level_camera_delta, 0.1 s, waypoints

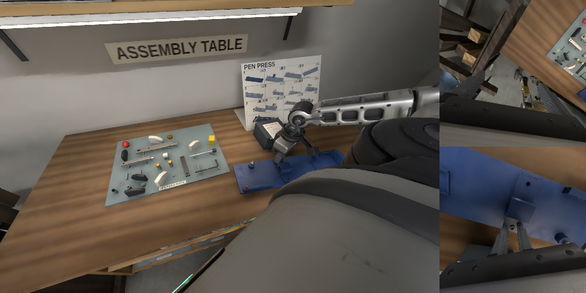R 236 461 353, 0 100 0, -75 0 -66, 19. L -530 97 9, 0 100 0, 79 0 62, 110. Base. Head -38 48. Camera 1347, 0 74 67, 100 0 0

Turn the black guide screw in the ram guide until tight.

R500500500500502500481 L500499500 B500500500 E502500
